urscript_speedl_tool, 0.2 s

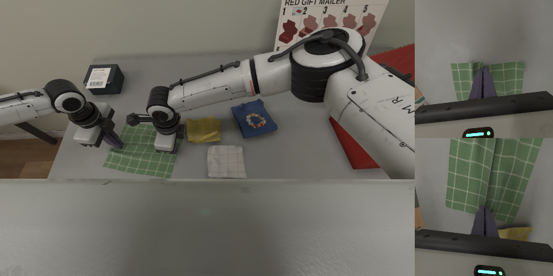R -124 551 247, -9 100 1, 9 -1 100, 2. L -326 552 265, 0 100 0, 10 0 100, 2. Base. Head 0 62. Camera 565, 0 88 47, 100 0 0

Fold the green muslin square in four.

speedl(in_tool([-0.002, -0.001, 0.000, 0.00, 0.00, 0.00]), a=5) # right
rq_move(254) # right
speedl(in_tool([0.000, 0.000, 0.000, 0.00, 0.00, 0.00]), a=5) # left
rq_move(253) # left
set_base([0.000, 0.000, 0.00])
set_head([0.00, 0.00])
